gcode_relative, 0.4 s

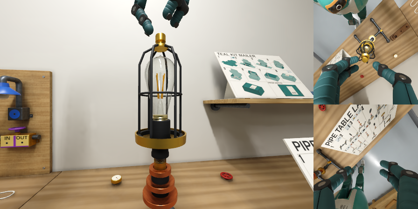R 477 -219 373, 0 0 -100, -5 -100 0, 66, tips 0 -42 146, 12 41 147, -12 41 147. L 363 155 486, 0 -5 -100, 9 99 -5, 32, tips 0 25 145, 12 -24 146, -12 -24 147. Base. Head 32 0. Camera 185 48 338, 85 53 0, 53 -85 0

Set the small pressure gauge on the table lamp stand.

T1 G91 G1 X0.0 Y0.0 Z0.0 A0.0 B0.0 C0.0 S66.0
T2 G91 G1 X32.9 Y34.4 Z2.2 A0.1 B0.8 C14.5 S59.1
T2 M100 (thumb) 0.0 12.5 -0.1
T2 M100 (index) 0.0 -13.5 0.0
T2 M100 (middle) 0.0 -13.4 -0.6
